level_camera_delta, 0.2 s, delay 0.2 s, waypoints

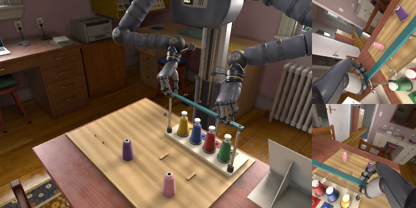R 72 497 905, 25 93 -28, -74 0 -67, 12, tips 15 33 124, 24 60 125, 6 60 125, -10 42 56, -22 42 51. L 261 498 698, 28 91 -30, 74 0 68, 12, tips 15 -33 125, 24 -60 125, 6 -60 126, -10 -43 56, -22 -42 51. Base. Camera 746, 0 52 85, 100 1 0

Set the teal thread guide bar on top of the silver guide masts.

R500516501500500500488t501517495i499493498m499492497r500499501l500500500 L500515500500501500488t502482494i499508497m500508496r500500500l500500500 B500500500
